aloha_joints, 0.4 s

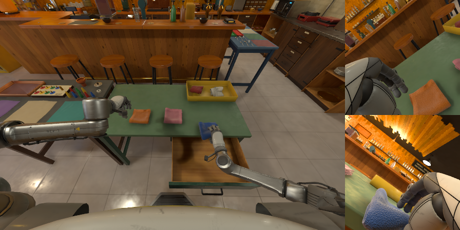R joints 9 49 -63 96 -70 -55 124, 542 -258 830, 71 -1 -71, 71 -1 71, 42, tips 14 21 134, 25 78 136, 7 80 135, -11 79 131. L joints 44 73 -69 137 15 -70 88, 560 253 1033, 18 -1 -98, -98 1 -18, 42, tips 14 -22 134, 25 -79 135, 7 -80 135, -11 -80 131. Torso joints 821. Base. Head 0 50. Camera 131 0 1515, 64 0 -77, 0 -100 0
[0.765, 1.276, -1.203, 2.397, 0.266, -1.230, 1.544, 0.40, 0.014, -0.022, 0.134, 0.025, -0.079, 0.135, 0.007, -0.080, 0.135, -0.011, -0.080, 0.131, 0.152, 0.862, -1.099, 1.672, -1.225, -0.967, 2.171, 0.40, 0.014, 0.021, 0.134, 0.025, 0.078, 0.136, 0.007, 0.080, 0.135, -0.011, 0.079, 0.131, 0.821, 0.000, 0.000, 0.000, -0.002, 0.871]

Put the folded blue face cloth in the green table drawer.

[0.765, 1.276, -1.203, 2.396, 0.266, -1.230, 1.544, 0.41, 0.014, -0.022, 0.134, 0.025, -0.080, 0.135, 0.007, -0.079, 0.135, -0.011, -0.080, 0.131, 0.148, 0.864, -1.097, 1.670, -1.244, -0.974, 2.185, 0.28, 0.015, 0.028, 0.134, 0.025, 0.071, 0.136, 0.007, 0.072, 0.135, -0.011, 0.071, 0.131, 0.821, 0.000, 0.000, 0.000, -0.001, 0.871]
